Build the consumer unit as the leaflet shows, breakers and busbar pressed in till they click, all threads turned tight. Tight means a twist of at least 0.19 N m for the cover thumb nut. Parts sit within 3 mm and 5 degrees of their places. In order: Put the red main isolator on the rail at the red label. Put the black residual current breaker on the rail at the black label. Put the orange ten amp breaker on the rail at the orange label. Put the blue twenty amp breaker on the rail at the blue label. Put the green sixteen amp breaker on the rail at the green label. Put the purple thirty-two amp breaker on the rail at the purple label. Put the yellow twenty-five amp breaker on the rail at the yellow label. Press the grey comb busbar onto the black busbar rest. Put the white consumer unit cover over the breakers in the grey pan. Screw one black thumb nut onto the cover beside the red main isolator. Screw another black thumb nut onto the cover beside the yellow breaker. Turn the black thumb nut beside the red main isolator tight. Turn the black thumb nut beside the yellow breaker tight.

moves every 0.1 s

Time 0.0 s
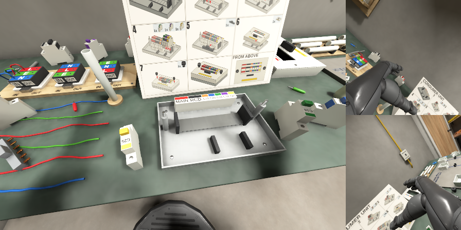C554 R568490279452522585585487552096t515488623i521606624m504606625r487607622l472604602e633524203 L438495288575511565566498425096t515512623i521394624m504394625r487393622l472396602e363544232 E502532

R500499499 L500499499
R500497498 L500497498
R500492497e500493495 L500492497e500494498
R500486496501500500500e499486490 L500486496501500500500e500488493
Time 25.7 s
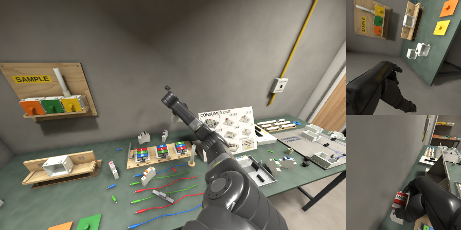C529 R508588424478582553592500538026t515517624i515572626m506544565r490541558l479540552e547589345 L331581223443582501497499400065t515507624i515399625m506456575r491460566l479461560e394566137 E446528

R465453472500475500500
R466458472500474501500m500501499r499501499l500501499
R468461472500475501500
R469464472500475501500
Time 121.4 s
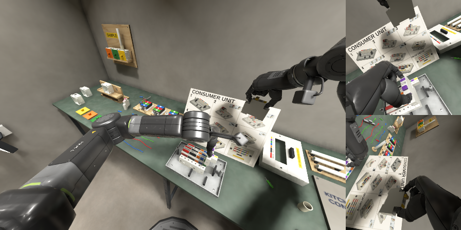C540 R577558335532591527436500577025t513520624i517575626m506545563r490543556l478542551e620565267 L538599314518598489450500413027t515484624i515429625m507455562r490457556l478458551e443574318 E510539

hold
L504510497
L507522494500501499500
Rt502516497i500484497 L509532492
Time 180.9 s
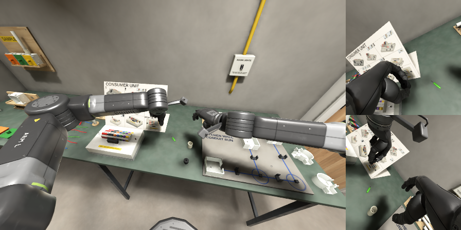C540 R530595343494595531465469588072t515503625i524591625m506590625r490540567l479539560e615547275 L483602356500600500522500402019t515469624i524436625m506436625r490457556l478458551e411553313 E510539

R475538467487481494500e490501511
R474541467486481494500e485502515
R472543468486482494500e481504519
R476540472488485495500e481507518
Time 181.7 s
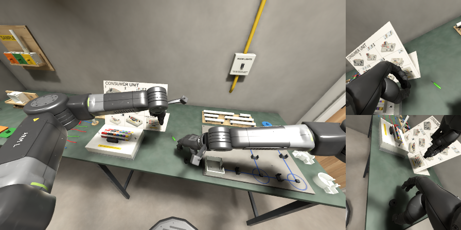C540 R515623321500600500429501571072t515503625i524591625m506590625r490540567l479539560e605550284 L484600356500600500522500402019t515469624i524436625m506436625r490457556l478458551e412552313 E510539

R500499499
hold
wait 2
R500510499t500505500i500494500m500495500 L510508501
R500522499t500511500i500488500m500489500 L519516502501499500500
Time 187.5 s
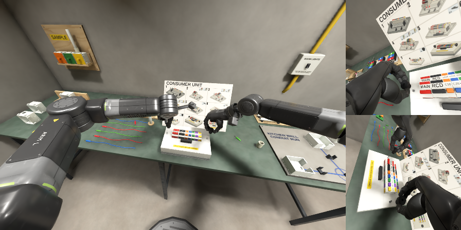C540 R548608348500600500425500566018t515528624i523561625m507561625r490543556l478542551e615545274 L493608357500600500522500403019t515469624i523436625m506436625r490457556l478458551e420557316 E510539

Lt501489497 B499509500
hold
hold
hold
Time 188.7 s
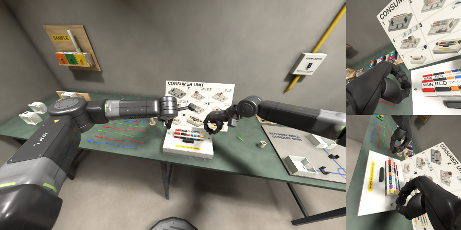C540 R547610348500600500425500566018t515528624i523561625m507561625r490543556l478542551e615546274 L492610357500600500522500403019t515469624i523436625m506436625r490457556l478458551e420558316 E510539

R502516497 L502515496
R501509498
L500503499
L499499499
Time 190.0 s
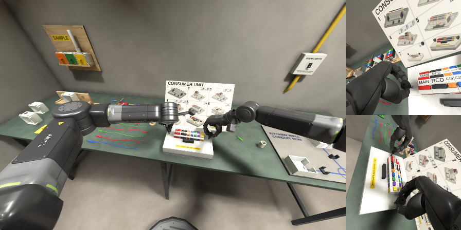C540 R548616347500600500425500566018t515528624i523561625m506561625r490543556l478542551e615548274 L493615356500600500522500403019t515469624i523436625m506436625r490457556l478458551e420561316 E510539

R499504499 L499504500499500500500
R499505499 L499505499
R499504499 L500505498
R500502499 L500503498
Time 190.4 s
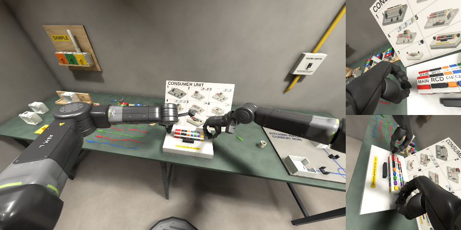C540 R548618347500600500425500566018t515528624i524561625m506561625r490543556l478542551e615549275 L493617356500600499522499403019t515469624i523436625m506436625r490457556l478458551e421562316 E510539

L500501498
R500499498 L499500499
R499499498 L498501499
R499499499
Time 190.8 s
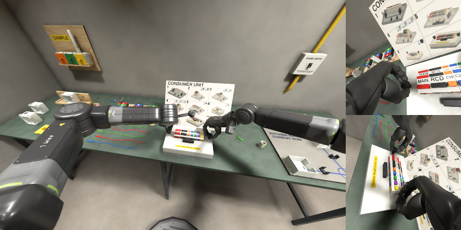C540 R548618347500600500425500566018t515528624i524561625m506561625r490543556l478542551e615549275 L492618356500600499522499403019t515469624i524436625m506436625r490457556l478458551e420562316 E510539

R499500500 L499500500
L500500500
R500500500 L500501500
L501501500
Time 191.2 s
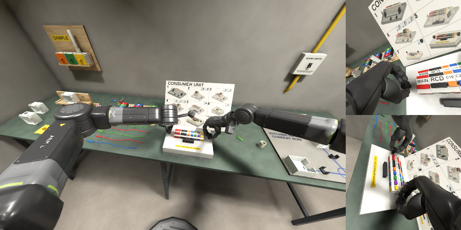C540 R548618348500600500425500566018t515528624i524561625m506561625r490543556l478542551e614549275 L493619356500600499522499403019t515469624i523436625m506436625r490457556l478458551e420563316 E510539

R501500500
R501500499 L501500499
R501501498 L500500498
R500501497
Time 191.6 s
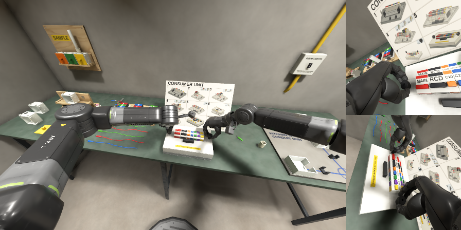C540 R548619348500600500425500566018t515528624i524561625m506561625r490543556l478542551e615550275 L493619356500600499522499403019t515470624i523436625m506436625r490457556l478458551e421563316 E510539

R499501498 L499500498
L499501499
hold
hold
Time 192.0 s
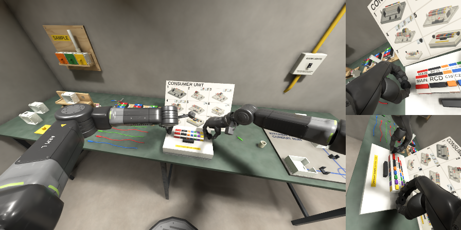C540 R548619347500600500425500566018t515528624i524561625m506561625r490543556l478542551e615550275 L493620356500600500522500403019t515470624i523436625m506436625r490457556l478458551e421563316 E510539

R500500499500509500500 L498501499500510500500
R500500499500519500500 L498501499501520500500
R500500499500525500500 L498500498501526500500
R500501499500527500500 L498501498500526500500
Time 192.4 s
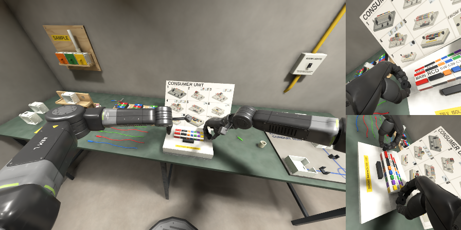C540 R548620348500600500443500582018t515528624i524561625m506561625r490543556l478542551e614547275 L493620356500600501497501400018t516469624i523436625m506437625r490457556l478458551e416563314 E510539

R500501499500527500500 L499501499500526500500e479495492
R501501498500526500500 L499501499500526500500
R501501499500526500500 L499501499500527500500
R500501499500525499500 L499501499500525500500
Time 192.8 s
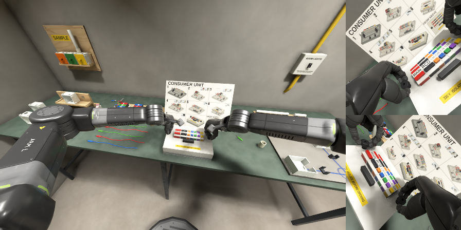C540 R548620348499600500471500596018t515528624i524561625m506561625r490543556l478542551e613546276 L493620357500600501467501406018t516469624i523436625m506437625r490457556l478458551e408561312 E510539

R500501499500517499500 L499501499500517500500
hold
hold
R501501499500500500500
Lt498490497i500507498
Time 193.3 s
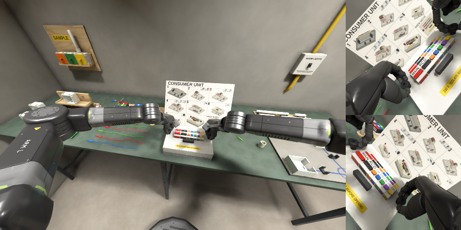C540 R548620348500600501485499599018t515528624i524561625m506561625r490543556l478542551e612547278 L493620357500600501454501411018t516469624i523436625m506437625r490457556l478458551e406561310 E510539

hold
Rt501506499i499496499m500498499 L499501499499500500500t499495499i500503499m500502499
R501500498499500499500t499500500i500500501m500500501 L500500500t501500500i499500500m500501500
R501500497t500499500i500501500m500501500 L500500501t501501500i499499500m500499500
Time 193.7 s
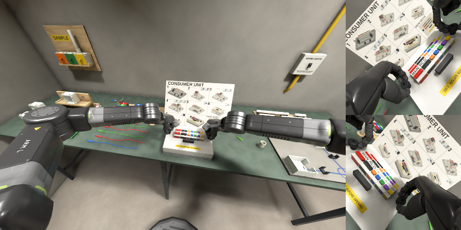C540 R548620348500600501485499599020t515527624i524562626m506562625r490543556l478542551e612547278 L493620357500600500454500411020t516470624i524435625m506436625r490457556l478458551e406561310 E510539

Rt500498500i500501500m500502500 Lt500501500i499498500m500498500
R500501502t500498500i500502499m500502499 L502500503t500501500i500497500m500497500
R499501510t500497500i500502500m500502500e494499506 L506500509t500502500i500497500m500497500
R495500513t500492500i500511500m500510500r500498503l500499501e489498510 L505500513t499508500i500492500m500492500r500502504l500501503
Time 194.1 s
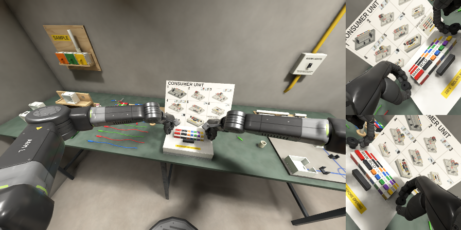C540 R548620349501600500485500599026t514523624i524564625m506564625r490543556l478542551e611547279 L494620358500600500454500411029t516477625i524432625m506433625r490457556l478458551e407561311 E510539

R491499510t501493500i500510500m500510500r500499503l501498505 L499500514500500500500t499506499r500501503
R489499508t501497500r500498506l500499504 L496500513r500502507l501502506
R489500508r500499504l500499503 L496501513t498496499r500501505l501501503
R492498511t503504500l500500502 L500499513t498493499m500499500r500500504
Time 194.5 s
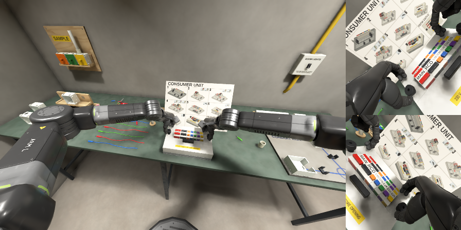C540 R545621353501600499485501599049t513510624i524574625m506574625r490541562l478540555e607547282 L493621363500600499454499411048t515489624i524426625m506426625r490459563l478461556e409561312 E510539

R497498512t503508500r500500502 L506499511t499490499r500500502l500500502
R504499512t502511499r500500502l501500502 L511499507t501489500r500500502
R510499510t499512499r500500502 L515499502t503489500
R515499507t495513499r500500502l500500502 L516498496t505490500r500501501l500500502
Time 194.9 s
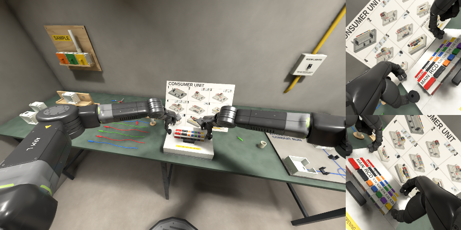C540 R545621356500600499485501599045t523514624i524574625m506574625r490541564l479540558e607548283 L496621367500600500454500411040t510480624i524426625m506426625r490459565l478461558e413562313 E510539

R518499502t491509499 L515499491t506495500
R519499497t489508499l500500501 L512498487t509497500r500500501l501500501
R517500491t486500500r500499501 L508499484t510503501
R511501486500499500500t486492501 L502499483t508508502e496498499
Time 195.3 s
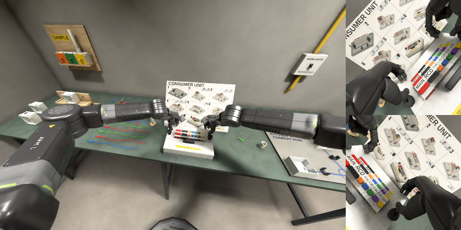C541 R550620356501600500486500599028t517531622i524574625m506574625r490541565l478540559e609548280 L500620363500600500453500412029t516469622i524426625m506426625r490460566l479461559e414562313 E510539

R503501483t491488502e506497494 L495500485t505511502
R495499485t496488501e503497497 L488499491t501511502
R490497491t503495501 L486499497t498508501
R487501495t506499501 L485502503t496506501
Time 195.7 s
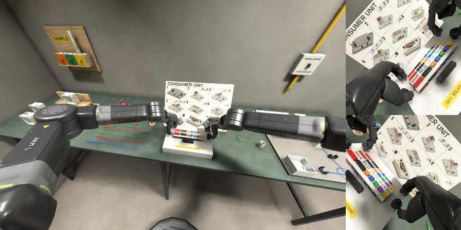C540 R549621352500600500485500599041t509518624i524574625m506574625r490540566l478540559e610547279 L496620360500600500454500411041t522482625i524426625m506426625r490460566l479461559e410561313 E510539

R486498500 L488499508t494503500
R486498503t506503500 L491499511t493500500
R487498507t507506500 L495499512t492496499
R492498511t507509500 L499498513t493492499
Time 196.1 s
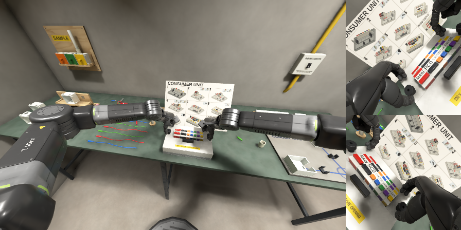C540 R545621353500600499485501599048t513511625i524574625m506574625r490540566l478540559e607547282 L493621363500600499454499411050t517490625i524426625m506426625r490460566l479461559e408561312 E510539

R497499513t505512499 L505498511t495489499
R504499513t502513499 L511498508t498489499
R511499510t498512499 L515499502t501492499
R514499505t496507499 L515498496t504493500
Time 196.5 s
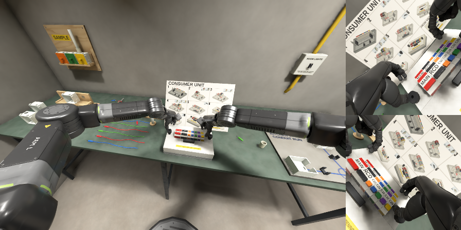C540 R545620357500600499485501599036t522523624i524574625m506574625r490540566l478540559e607548283 L496620366500600499454499411039t510479624i524426625m506426625r490460566l479461559e413561313 E510539

R516499499t494503499 L513498491t505497500
R516500495t492498500 L511498487t507499501
R514500490t492493501 L508499484t508504501
R509501486t492489502e507496493 L502500483t508509502
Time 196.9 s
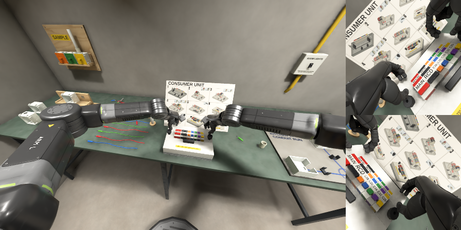C541 R550620356500600500485500599027t516532622i524574625m506574625r490540566l478540559e609547280 L499620363500600500453500412029t513469623i524426625m506426625r490460566l479461559e414561313 E510539

R502500484t495486502e505496495 L494501485t506512502
R495500486t499486502e501499499 L488501490t502514502
R490500490t501491501 L484502496t499511501
R487498495t502495500 L485499503t497508500e490496496
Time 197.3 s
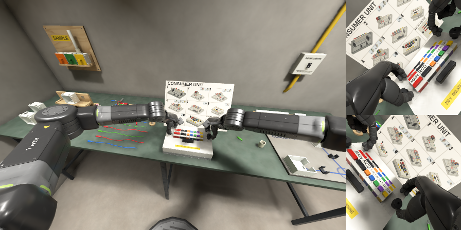C540 R549621352500600500485500599042t511518624i524574625m506574625r490540566l478540559e610547279 L497620360500600500454500411040t521481625i524426625m506426625r490460566l479461559e410562312 E510539

R486498499t503499500 L487499507t495504500
R487499503t504502500 L491499510t494500500
R490499507t504505500 L495499512t494496500
R494499510t504507500 L501498512t496494499
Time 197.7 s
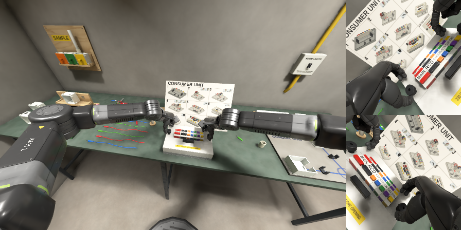C540 R545620352500600500485501599049t513511625i524574625m506574625r490540566l478540559e608547282 L493620363500600500454500411048t515489625i524426625m506426625r490460566l479461559e409561312 E510539

R498499512t503510500 L507499509t498492499
R505499512t501512499 L511499506t500491499
R511499511t499513499 L514499501t502492500
R516499507t495512499 L515498496t505492500
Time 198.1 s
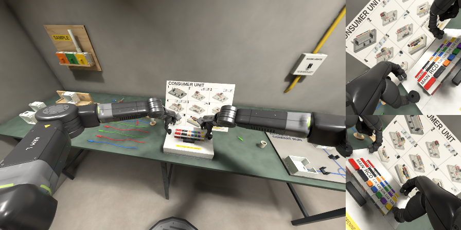C540 R545620356500600499485501599041t522519624i524574625m506574625r490540566l478540559e607547283 L496621366500600499454499411043t508483624i524426625m506426625r490460566l479461559e413561313 E510539

R518499501t492507499 L516498491t507493500
R518500495t491502499 L514499486t510495501
R515500490t491497500 L510499482t513499501
R509501486t493492501 L503500482t513506502
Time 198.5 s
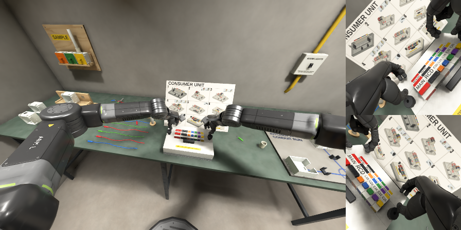C541 R549620356500600500485500599028t516531622i524574625m506574625r490540566l478540559e610547279 L499620364500600500453500412029t510469622i524426625m506426625r490460566l479461559e414561313 E510539

R502500484t496489502 L494501484t509512502
R495499486t499490501 L488501490t503512502
R491499491t501493501 L486500496t499509501
R491499491t503495501e499498501 L486500497t497506500
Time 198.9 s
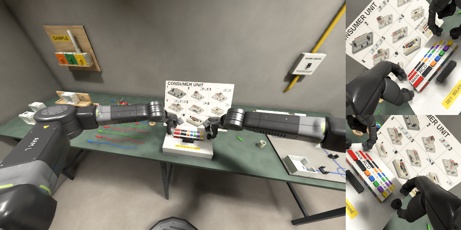C540 R549620352500600500485500599041t509518624i524574625m506574625r490540566l478540559e611548279 L496620360500600500454500411041t523482625i524426625m506426625r490460566l479461559e410561313 E510539

R495499486t505497501e503496497 L488499491t495503500e489496495
R499498485t505500500 L491498489t494500500
Rt503502500 L496496492t496497500
R501499496t501503500 L499499496
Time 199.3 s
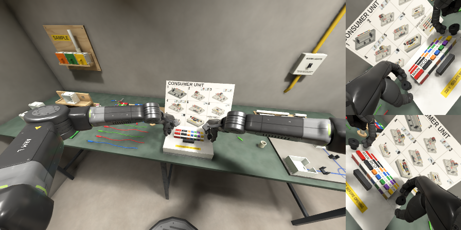C540 R548620348500600500485500599043t514516625i524574625m506574625r490540566l478540559e612546277 L493620357500600500454500411044t517484625i524426625m506426625r490460566l479461559e407560310 E510539

hold
hold
hold
hold
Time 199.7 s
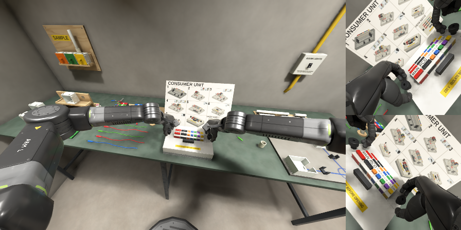C540 R548620347500600500485500599041t515519625i524574625m506574625r490540566l478540559e612546277 L493620357500600500454500411041t516482625i524426625m506426625r490460566l479461559e406560310 E510539

R499499507 L504498505
R497499513 L507499512
R493499513 L504499514
R490499508 L497500512
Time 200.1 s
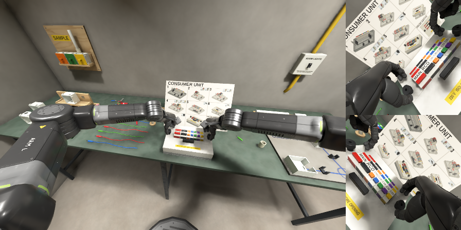C540 R547620351500600499485501599046t513513625i524574625m506574625r490540566l478540559e610547280 L494620361500600499454499411047t516487625i524426625m506426625r490460566l479461559e409561312 E510539

R489499507t501505499 L495499512t499494499
R490499509t503508499 L497499514t498491499
R495499512t503511499 L502499513t497488499
R501499514t502513499 L508499511t499485499
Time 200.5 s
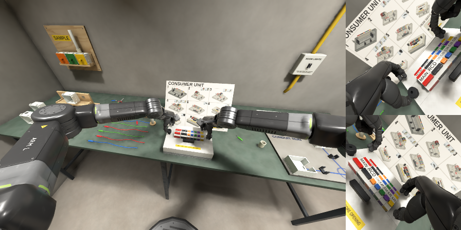C540 R544620354500600499485501599047t517512625i524574625m506574625r490540566l478540559e607547283 L493620365500600499454499411047t512488625i524426625m506426625r490460566l479461559e410561313 E510539

R509499512t499513499 L513499505t502486498
R514499508t496511499 L516498499t505489499
R517499502t494506499 L516498493t506493499
R517499497t493501499e508497493 L514498488t507498500
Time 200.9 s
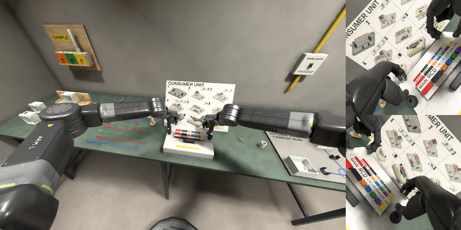C541 R548620357500600500485500599030t518529623i524574625m506574625r490540566l478540559e607548282 L499620365500600500453500411030t512471622i524426625m506426625r490460566l479461559e414561313 E510539

R514500492t493496500 L508499485t507503501
R509500488t494493501 L502500485t505506502e497497499
R502499486t497491502 L495500487t502508502e495497498
R498499487t500491501 L491499490t500509502
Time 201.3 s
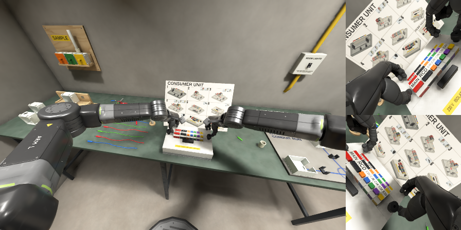C540 R550620354500600500485500599036t510523624i524574625m506574625r490540566l478540559e610547279 L499620361500600500454500411034t520475624i524426625m506426625r490460566l479461559e413560314 E510539

R493499489t502492501 L487499495t498508501
R489499492t503494501 L486499499t496507501
R486499496t505496501 L485500505t494506500
R485499500t506499501 L486500509t491504500
